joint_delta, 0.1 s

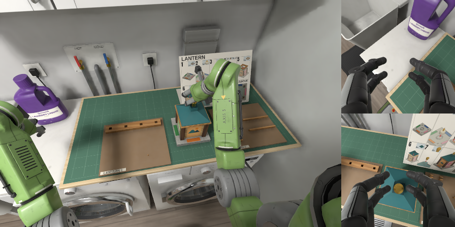R joints 5 -10 75 68 146 126 -149, 601 -198 228, 54 14 -83, 24 -97 0, 35, tips 18 -25 147, 18 26 147, -18 26 146, -18 -26 146. L joints 25 -17 80 65 130 116 -113, 530 458 201, 41 40 -82, 70 -71 0, 50, tips 18 33 146, 18 -33 146, -18 -33 147, -18 33 146. Torso joints 738. Base. Camera 110 -13 714, 65 -11 -75, -17 -98 0

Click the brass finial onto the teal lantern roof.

R501502503498498504498496t500503500i500496500m500497500r500503500 L500500500500500500500499t501500500i500500500m500500500r500500500 B500500500
